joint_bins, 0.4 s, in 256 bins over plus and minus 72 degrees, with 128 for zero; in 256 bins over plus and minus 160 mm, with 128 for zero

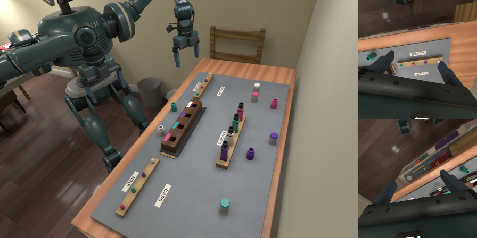R joints 103 29 -86 105 -76 97 -103, 409 -76 196, 0 0 -100, 0 100 0, 110. L joints -28 129 22 112 119 -68 33, 407 326 154, 0 0 -100, 0 100 0, 110. Torso joints 342. Base. Camera 1079 -269 604, -60 44 -67, 67 74 -11

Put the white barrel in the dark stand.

128 128 128 128 128 128 128 255 128 128 128 128 128 128 128 255 128 171 103 140
